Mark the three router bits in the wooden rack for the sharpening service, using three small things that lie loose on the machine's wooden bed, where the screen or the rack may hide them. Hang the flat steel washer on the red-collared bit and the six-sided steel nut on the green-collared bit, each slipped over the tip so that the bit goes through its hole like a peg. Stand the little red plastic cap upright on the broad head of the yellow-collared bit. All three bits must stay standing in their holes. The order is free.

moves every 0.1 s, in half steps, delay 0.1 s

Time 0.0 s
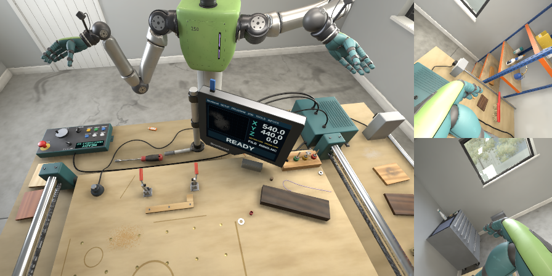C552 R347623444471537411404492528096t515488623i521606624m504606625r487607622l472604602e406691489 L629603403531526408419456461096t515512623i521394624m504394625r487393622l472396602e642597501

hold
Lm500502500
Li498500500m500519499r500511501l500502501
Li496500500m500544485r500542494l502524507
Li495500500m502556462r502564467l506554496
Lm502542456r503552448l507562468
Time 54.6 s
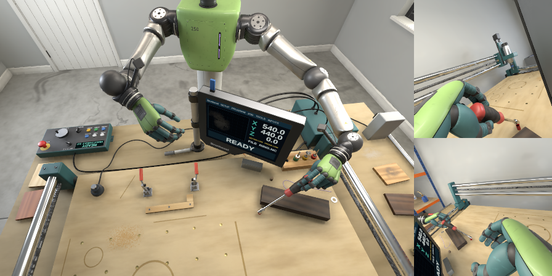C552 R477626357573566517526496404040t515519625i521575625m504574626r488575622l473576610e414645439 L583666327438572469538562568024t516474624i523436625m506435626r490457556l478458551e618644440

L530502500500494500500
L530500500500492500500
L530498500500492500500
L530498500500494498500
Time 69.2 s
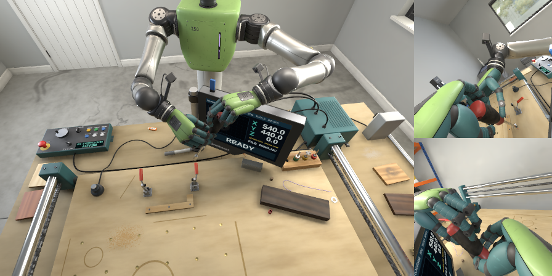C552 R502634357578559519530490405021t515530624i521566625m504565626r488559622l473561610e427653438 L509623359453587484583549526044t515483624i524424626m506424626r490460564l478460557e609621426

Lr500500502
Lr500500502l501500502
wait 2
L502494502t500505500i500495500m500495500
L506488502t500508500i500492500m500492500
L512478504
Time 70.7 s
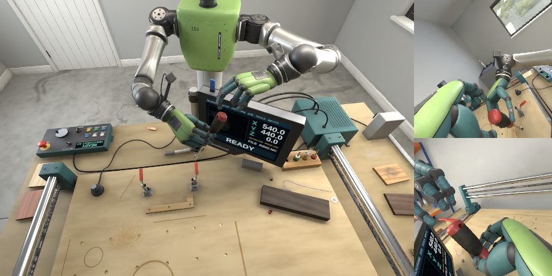C552 R502634357578559519530490405021t515529625i521566625m504564626r488559622l473561610e427653438 L517607362453587483583550526059t515490624i524416626m506416626r490460566l479460559e612614428

hold
L500500500
hold
Li500499500
Lt516494501i501490499m500495500r500500501
Lt542470494i502471493m500484501r500500517l500501506
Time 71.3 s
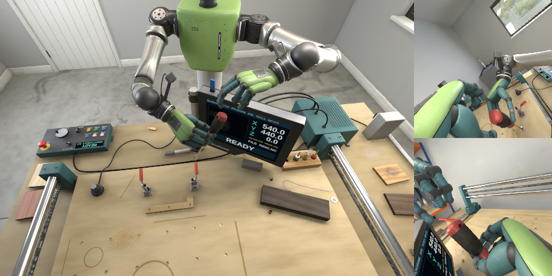C552 R502634357578559519530490405021t515529625i521566625m504564626r488559622l473561610e427653438 L518607362453587484583549526060t518490625i524414626m506415626r490460566l479460559e612614428

Lt554446478i503452480m500459496r497473548l496493529
Lt538429460i502454475m499445484r493422546l487461544
Lt502431454i501473483m498454480r493402517l479425525
Lt486454468i500490492r496424488l483425498
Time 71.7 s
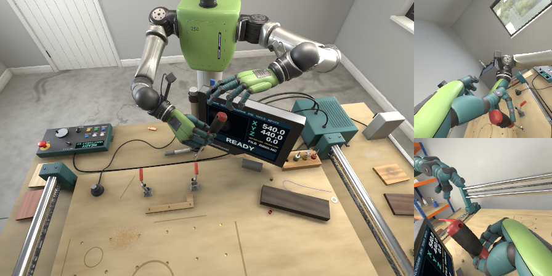C552 R502634357578559519530490405021t515529625i521566625m504564626r488559622l473561610e427653438 L518607362453587484583549526043t574419590i527362603m505360614r484393620l464427605e612614428

Lt489481486i500495494m499490491l494461490
Lt495497500i501500500m500503502r500489491l500491494
Lt495508511i502508508m500550520r501521513l501507505
Lt487514516i502523518m501597500r505577512l508542511
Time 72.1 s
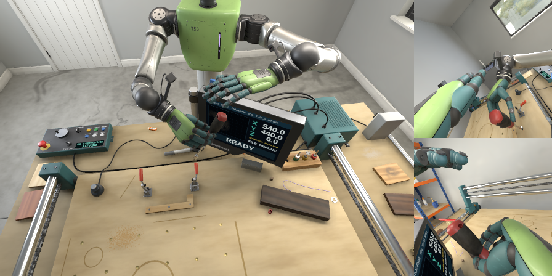C552 R502634357578559519530490405021t515529625i521566625m504564626r488559622l473561610e427653438 L518607362453587484583549526024t560401579i528361602m504363615r483362605l459387594e612614428

Lt478519515i501528519m501597459r507602475l517574488
Lt478516509m501559442r506575441l517568460
Lt485509503l515535454
Lt494503499i500504502
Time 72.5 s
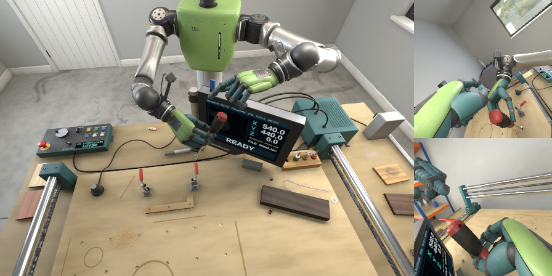C552 R502634357578559519530490405021t515529625i521566625m504564626r488559622l473561610e427653438 L518607362453587484583549526000t535420594i529388621m506461571r490463565l478464566e612614428

Lt499502501m500500493l500498492
L502500500t500502501m500499495r500500498l500500498
R494504504500500502500 L506504496502498498500t500502501l500499496
R486512508500502506500 L514510490504496496500l500500498
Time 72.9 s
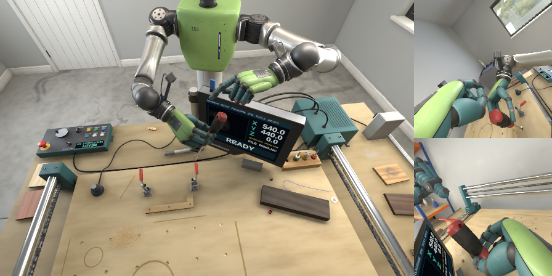C552 R502635357578560519530491405021t515529625i521566625m504564626r488559622l473561610e427654438 L518607362454587484583549527000t533422595i529390622m506460564r490462559l478463557e612614428

R472524516498502510500e466510514 L524518482508494492500t499500500l500500498
R460534524496502514500 L536526474514490488500l500500499
R446544530496504520500 L544534464518488484500
R438554536498506524500 L552542456520486480500
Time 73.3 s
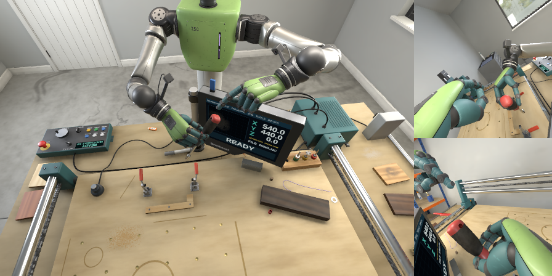C552 R493642362572568515528492404021t516529625i521566625m504564626r488559622l473561610e418657442 L526613356462592490585539536000t533422594i529390622m506460564r490462559l478463555e612613428

R434556538498506524500m500493497 L554548454520484480500
R434558540496506526500 L554548454518482482500
R434558538496506526500 L552550456516482484500
R434560538498506528500 L552556456516482486500
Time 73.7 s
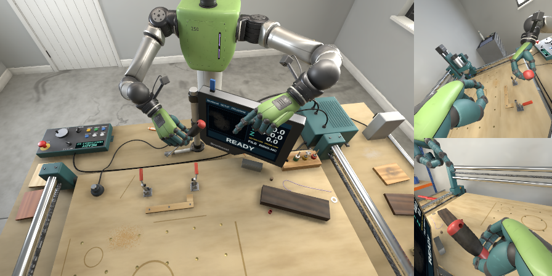C552 R478655370558581510525494403021t516529625i521566625m504564625r488559622l473561610e405662452 L538624347475597499583522551000t533422595i529390622m506460564r490462559l478463554e609612426

R434558536498506528500 L550558458516482488500
R434558534496506528500 L550560460514480488500
R434560530496504528500 L552558458512480490500
R434562528496504528500 L550558460512480490500
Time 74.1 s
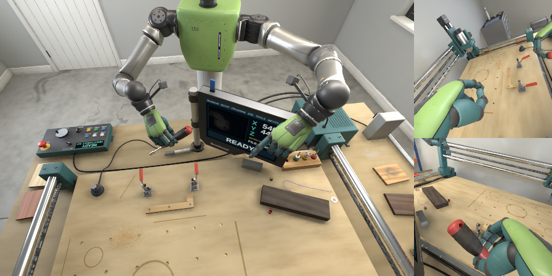C552 R463669378541591505522496402021t516529625i521566625m504564625r488559622l473561610e395664462 L550637338482598507576509565000t533422595i529390622m506460564r490462559l478463554e606613424

R432564524496506528500 L548558462512478492500
R432566522494506528500 L548558468510478492500
R434568520494506528500 L548562472508478492500
R436570518496506528500 L548568476508478492500
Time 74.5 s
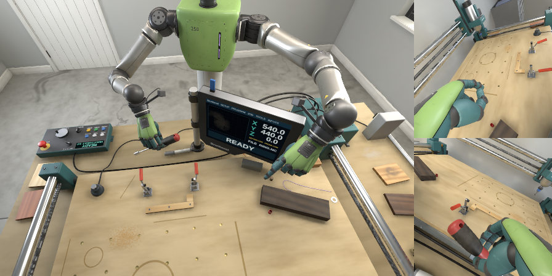C552 R447684382521598500518496402021t516529625i521566625m504564625r488559622l473561610e387666473 L560650331487598513564498577000t533422595i529390622m506460564r490462559l478463554e603616422

R438570514496506528500 L544570480508480494500
R438574514496506530500 L542576484506482494500
R442572512494506528500 L530578490504486496500
R448570510494506526500 L522580494504490496500
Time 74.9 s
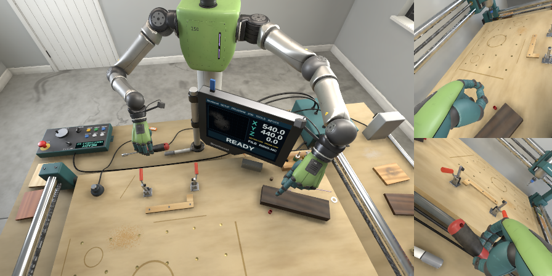C552 R433700385500600496514496401021t516529625i521566625m504564625r488559622l473561610e383668481 L569666327488598517553492584000t533422595i529390622m506460564r490462559l478463554e602621421

R456566508496506522500 L512584496502492494500
R466560506498504516500 L504584498502496492500
R478548504498502510500 L500574502500500492500
R490538502t499511497 L496562502500500494500
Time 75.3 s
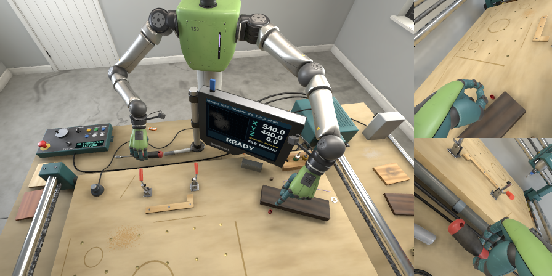C552 R425713386487599494512495401021t516529625i521566625m504564625r488559622l473561610e383670486 L571684327492598518550488586000t533422595i529390622m506460564r490462559l478463554e600628421

R498526502500500502500 L496540500500500496500
R500518500 L496526500
R500508500 L498512500
R500504500
